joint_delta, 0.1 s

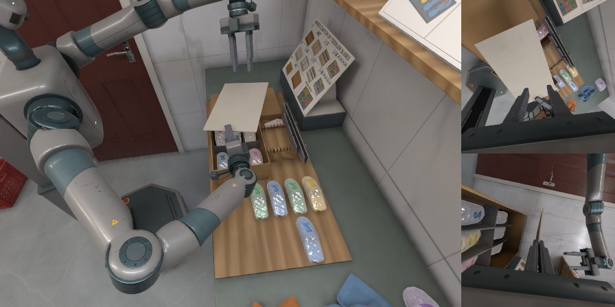R joints 53 75 -72 101 -5 48 -21, 564 -281 1039, 26 96 -8, -5 9 99, 3. L joints 105 -8 -86 36 -61 93 -95, 694 -164 1189, -14 -37 -92, 61 -77 21, 48. Torso joints 721. Base. Camera 346 -866 1631, 22 61 -76, 90 -43 -8

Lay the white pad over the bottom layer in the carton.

R538466497323441755528497 L500500500499500501499500 B500500500
